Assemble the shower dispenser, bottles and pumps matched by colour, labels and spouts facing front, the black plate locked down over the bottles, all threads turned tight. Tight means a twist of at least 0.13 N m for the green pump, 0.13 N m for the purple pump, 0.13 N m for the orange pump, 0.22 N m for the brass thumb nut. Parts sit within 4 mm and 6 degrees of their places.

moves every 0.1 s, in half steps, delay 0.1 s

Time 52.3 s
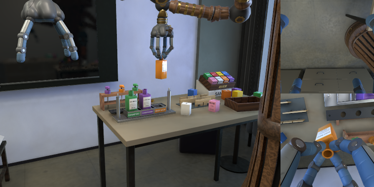C513 R529527591500600501410500544019t500482678i519500678m501521678r481500678e633468579 L420514450500600500534500594195t500610679i610500679m500390679r390500679e519456480

R481500394498520501500e476490516
R481500394497520499500e467510500
R479504395497522499500t500512494r520498489e461508503
R482516405498522501500e463512497
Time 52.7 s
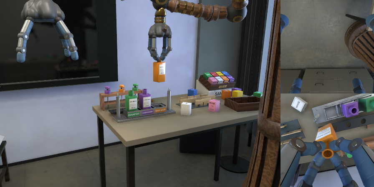C513 R524528566500600500420500560019t500482678i519500678m501521678r481500678e626468581 L420513450500600500534500594195t500610679i610500679m500390679r390500679e519456480

R490552441500518500500e483526482
R498586477498512501500e498532472
R501598497
R503592501
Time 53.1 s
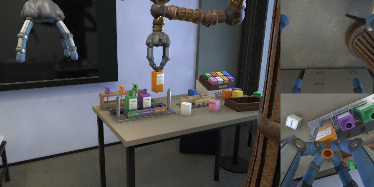C513 R523541558500600500426500568019t500482678i519500678m500520678r481500679e625472578 L420514450500600500534500594195t500610679i610500679m500390679r390500679e519456480

R501568497m499482490r520499488
R501542497
R501518497
R501504497
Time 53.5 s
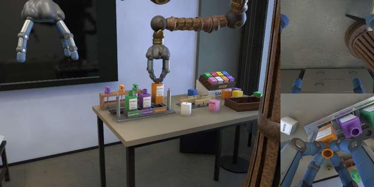C513 R523555559500600500426500567019t500482678i519500678m500520678r481500678e625476573 L420514450500600500534500594195t500610679i610500679m500390679r390500679e519456480

hold
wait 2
R503498496
R503502496502504499500
R505506496502508499500
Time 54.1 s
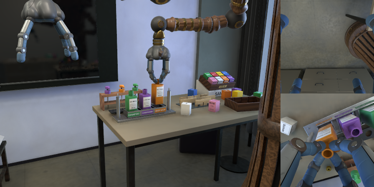C513 R523555558500600500426500567019t500482678i519500678m500520678r481500678e626476573 L420514450500600500534500594195t500610679i610500679m500390679r390500679e519456480

R505508496500508500500
R503508496500504500500
R501510497
R501510497
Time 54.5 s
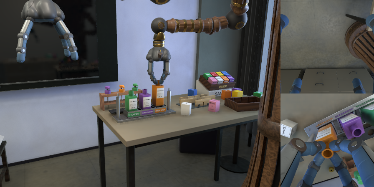C513 R523557558500600500429500571019t500482678i519500678m500520678r481500678e626478572 L420514450500600500534500594195t500610679i610500679m500390679r390500679e519456480

R501510497
R501508497
R501508497
R501508497
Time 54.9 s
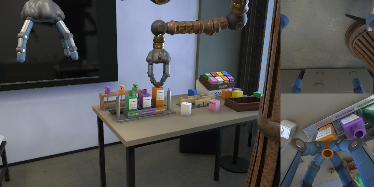C513 R523560558500600500429500571019t500482678i519500678m500520678r481500678e626478571 L420514450500600500534500594195t500610679i610500679m500390679r390500679e519456480

R501510497
R501510497
R501508497
R501508497
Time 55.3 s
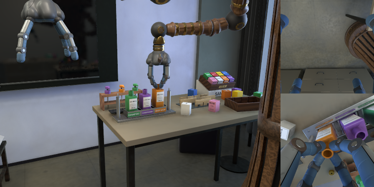C513 R523562558500600500429500571019t500482678i519500678m500520678r481500678e626479571 L420514450500600500534500594195t500610679i610500679m500390679r390500679e519456480

R503510496
R503510496
R501508497
R501508497
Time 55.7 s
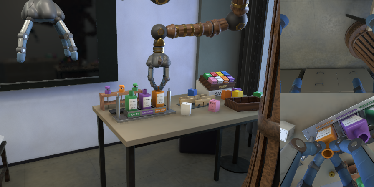C513 R523565558500600500429500571019t500482678i519500678m500520678r481500678e626479570 L420514450500600500534500594195t500610679i610500679m500390679r390500679e519456480

R501510497
hold
hold
hold
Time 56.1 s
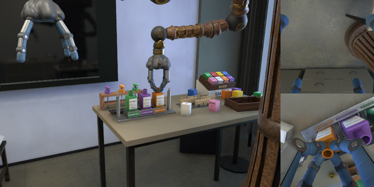C513 R523567558500600500429500571019t500482678i519500678m500520678r481500678e625480569 L420514450500600500534500594195t500610679i610500679m500390679r390500679e519456480

hold
Rt500508496i488501494m499489494r512500493
Rt500501499i498500499m500498499r502500499
Rt500499500i501500500m500501500r499500500
Rt500498500i501500500m500501500r499500500
Rt500498500i502500500m500501500r498500500
Rt500498500i502500500m500502500
Rt500493500i507500500m500507500r493500500
Rt500493500m500508500
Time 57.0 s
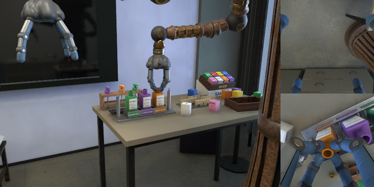C513 R523567558500600500429500571025t500479679i522500679m500523678r478500679e626480569 L420514450500600500534500594195t500610679i610500679m500390679r390500679e519456480

Rm500505500
Rm500501500
Rt500499500
hold
hold
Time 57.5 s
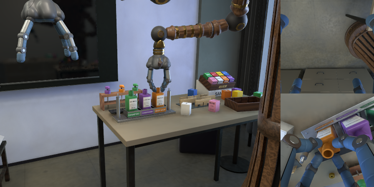C513 R523567558500600500429500571038t500472679i528500679m500529678r472500679e626480569 L420514450500600500534500594195t500610679i610500679m500390679r390500679e519456480

R501486497m500500501
R501470497500494500500
R502454499500468500500
R500448500500442500500
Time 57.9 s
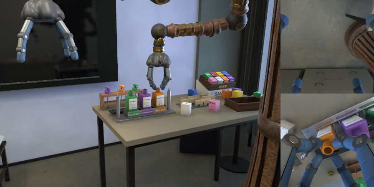C513 R523561558500600500422500563038t500472679i528500679m500529679r471500679e626477573 L420514450500600500534500594195t500610679i610500679m500390679r390500679e519456480

R501456506500426500500
R501470517499420498500t500497500i503500500m500502500r497500500e475426569
R502484528499420498500t500491500i509500500m500508500r491500500e473424566
R502496537500420500500t500486500i514500500m500513500r486500500
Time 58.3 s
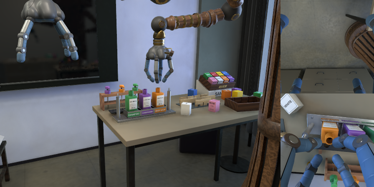C513 R523555561501600501401501517040t500470679i530500679m500530679r470500679e623465584 L420513450500600500534500594195t500610679i610500679m500390679r390500679e519456480

R502500541500418500500t500484500i517500500m500517500r483500500
R503500545498418501500t500488500i513500500r487500500
R503500545498420501500
R504502542500420500500
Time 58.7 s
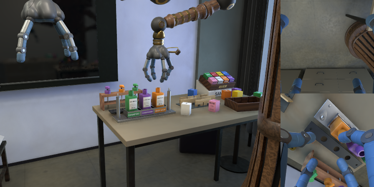C513 R524555571500600500410500457074t500452679i547500679m500547679r453500679e619450595 L420514450500600500534500594195t500610679i610500679m500390679r390500679e519456480

R503502543500418500500
R503500543500420500500
R503500534500434500500
R502500523500452500500
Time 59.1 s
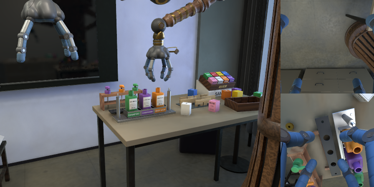C513 R524556582500600500455500411077t500451679i549500679m500548679r451500679e613435603 L420514450500600500534500594195t500610679i610500679m500390679r390500679e519456480

R503498512500476500500
R504496503502494499500
hold
R500498496500500500500
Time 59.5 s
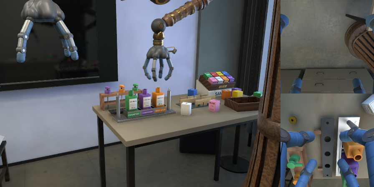C513 R524556584500600500465501406077t500451679i549500679m500548679r451500679e612432603 L420514450500600500534500594195t500610679i610500679m500390679r390500679e519456480

hold
hold
R486500493t500497500i503500500m500504500r497500500e476500500
R467502487497500499500t500492500i509500500m500509500r491500500
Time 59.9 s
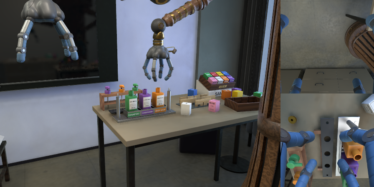C513 R523556583500600500465500406079t500451679i549500679m500549679r451500679e610432603 L420513450500600500534500594195t500610679i610500679m500390679r390500679e519456480

R440506475496500497500t500487500i514500500m500514500r486500500
R418510468495500498500t500484500i517500500m500517500r483500500
R405512463495500498500t500485500i516500500m500516500r485500500
R405514463495500498500r490500500
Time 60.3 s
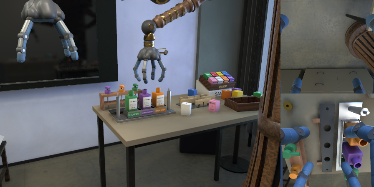C513 R509558579502600496465497406109t500435679i564500679m500564679r436500679e599436602 L420514450500600500534500594195t500610679i610500679m500390679r390500679e519456480

R418526468495500498500
R437544474495500498500
R466564485e447542467
R490578494e468544469
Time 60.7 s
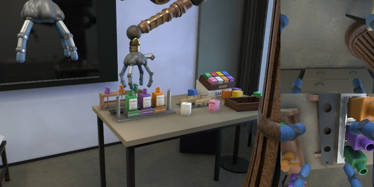C513 R493566572505600492465494407123t500429679i572500679m500572679r429500679e581444596 L420514450500600500534500594195t500610679i610500679m500390679r390500679e520456480

R502584499e480548467
R503580501e481548465
R502572499e481544465
R503560496e481536469
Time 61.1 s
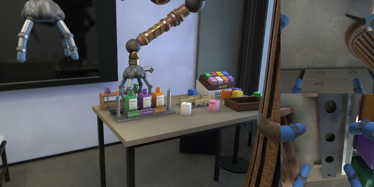C513 R492585573504600492465494407123t500429679i572500679m500572679r429500679e575453589 L420513450500600500534500594195t500610679i610500679m500390679r390500679e520456480

R503546496e484528475
R501532497e488522479
R502524499e489518481
R502520499e488514484
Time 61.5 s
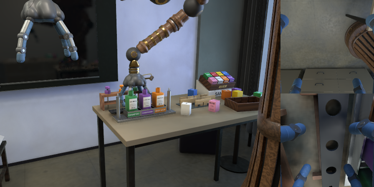C513 R492595573504600492465494407123t500429679i572500679m500572679r429500679e572460584 L420514450500600500534500594195t500610679i610500679m500390679r390500679e520456480

hold
R501502497
Ri500501500
hold
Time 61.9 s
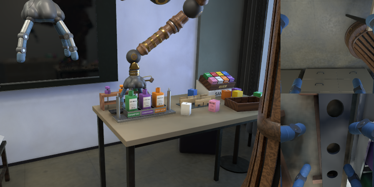C513 R492597573504600492465494407123t500429679i572499679m500572679r429500679e572461582 L420514450500600500534500594195t500610679i610500679m500390679r390500679e520456480

Rt500503500i497501500m500498500r503500500
Rt500505500i495501500m500495500r505500500
Rt500505500
Rt500505500i495500500m500495500r505500500
Rt500505500i501500500m500495500r505500500
Rt500505500i501500500m500495500r505500500
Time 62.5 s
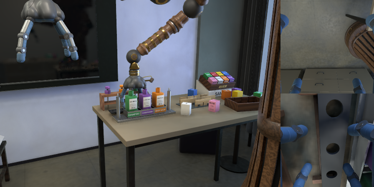C513 R492597573504600492465494407114t500434679i568500679m500567679r434500679e572461582 L420514450500600500534500594195t500610679i610500679m500390679r390500679e520456480

Rt500505500m500495500r505500500
Rt500505500m500494499r505500500
Rt500505500m500494499r505500500
Rt500505500m500494500r505500500
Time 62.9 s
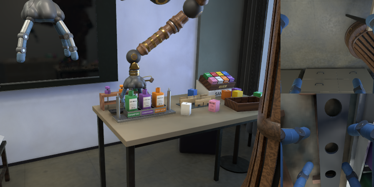C513 R492597573504600492465494407101t500441679i568500679m500562679r440500679e572461582 L420514450500600500534500594195t500610679i610500679m500390679r390500679e520456480

Rt500505500m499500500r505500500
Rt500505500m500502500r506500500
Rt500505500m500502500r506500500
Rt500505500r506500500
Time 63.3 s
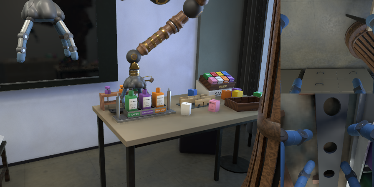C513 R492597573504600492465494407094t500447679i568500679m500560679r445500679e572461582 L420514450500600500534500594195t500610679i610500679m500390679r390500679e520456480

Rt500505500r506500500
Rt500505500r506500500
Rt500505500r506500500
Rt500505500r506500500
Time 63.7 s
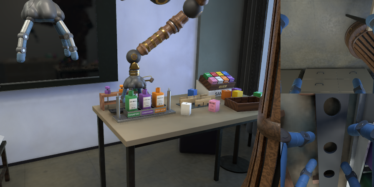C513 R492597573504600492465494407088t500453679i568500679m500561679r453500679e572461582 L420514450500600500534500594195t500610679i610500679m500390679r390500679e520456480

Rt500505500r506500500
Rt500505500r506500500
Rt500505500r501500500
Rt500505500
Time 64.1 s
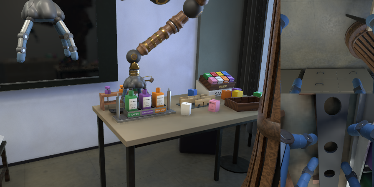C513 R492597573504600492465494407082t500459679i568500679m500561679r459500679e572461582 L420514450500600500534500594195t500610679i610500679m500390679r390500679e520456480

Rt500505500
Rt500502499i495500500m500495499r506500498
Rt500505497i488500498m500487497r513500495
Rt500509495i481500497m500480495r519500493
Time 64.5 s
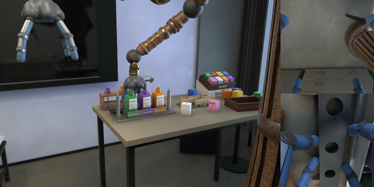C513 R492597573504600492465494407076t500464678i565500679m501559679r462499678e572461582 L420514450500600500534500594195t500610679i610500679m500390679r390500679e520456480

R501494497t500510495m499481495
R501484497t500510496i486499498m497483496r515503494
R501470497i487498498
R501454497i487497498r513504495
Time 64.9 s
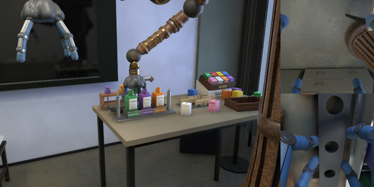C513 R492595573504600492465494406072t500465677i562502678m502557678r465498677e572461583 L420514450500600500534500594195t500610679i610500679m500390679r390500679e520456480

R501440497m496484497
R502424499r513505495e510460531
R501412497e512452534
R501408497e511450532
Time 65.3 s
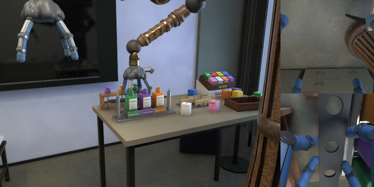C513 R492581573503600493465494407072t500465677i562501678m502557678r464498677e576454589 L420514450500600500534500594195t500610679i610500679m500390679r390500679e520456480

R500408496i487496497m495484496e511452528
R502408495e510452526
R507412486e511456524
R518440463i487495498r514506494e511474515
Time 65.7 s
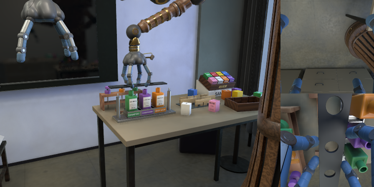C513 R493559572503600493465494407072t500465677i562501678m502557678r464498678e581440598 L420514450500600500534500594195t500610679i610500679m500390679r390500679e520456480

R528470438e509492505
R533488425500498500500e506506499
R533496425m494483496r514507494e505512496
R531510430499498498500e498518492
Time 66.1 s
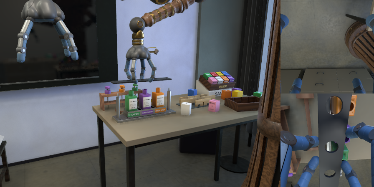C513 R498555559503600493466494406072t500465677i562501678m502557678r464498677e583439599 L420514450500600500534500594195t500610679i610500679m500390679r390500679e520456480

R525520444e495520489
R515526466e495522489
R506526484e496518491
R502514495e495510494
